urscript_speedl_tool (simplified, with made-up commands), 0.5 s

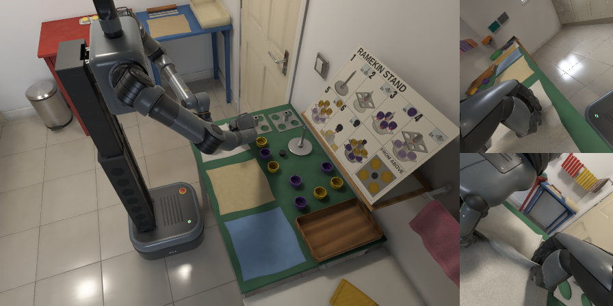R 11 1134 1065, 1 100 1, -31 0 95, 9, tips 18 41 119, 25 64 122, 6 69 123, -15 72 121. L -137 1134 1014, -1 100 0, -29 0 96, 4, tips 19 -45 116, 25 -60 121, 6 -71 122, -15 -71 121. Base. Camera 1148, -1 77 64, 100 1 0

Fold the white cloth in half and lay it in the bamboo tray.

right: speedl(in_tool([0.000, 0.000, 0.000, 0.00, 0.00, 0.00]), a=5)
right: rq_move(180)
right: set_thumb([0.000, 0.011, -0.001])
right: set_index([0.000, -0.010, 0.000])
right: set_middle([0.000, -0.006, 0.001])
right: set_ring([0.000, -0.013, 0.000])
left: speedl(in_tool([0.000, 0.000, 0.000, 0.00, 0.00, 0.00]), a=5)
left: rq_move(217)
left: set_thumb([-0.004, 0.026, 0.011])
left: set_index([0.001, -0.011, 0.006])
left: set_middle([0.000, 0.001, 0.002])
left: set_ring([0.000, 0.009, 0.000])
set_base([0.000, 0.000, 0.000])
